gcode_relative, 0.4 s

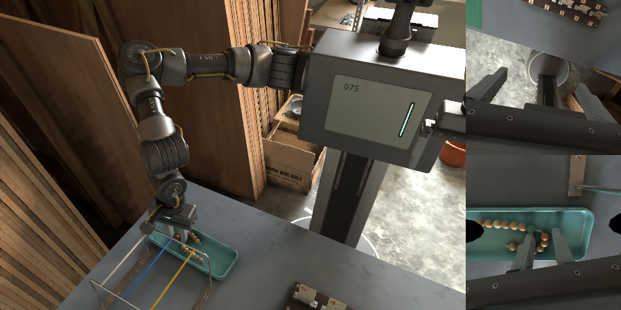R 487 -381 20, 0 0 -100, 11 -99 0, 28. L 357 148 356, 0 0 -100, 0 -100 0, 110. Base. Camera 913 -18 785, -68 -32 -67, -42 91 -1

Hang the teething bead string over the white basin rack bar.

T1 G91 G1 X0.1 Y0.0 Z3.8 A0.0 B0.0 C0.0 S34.1
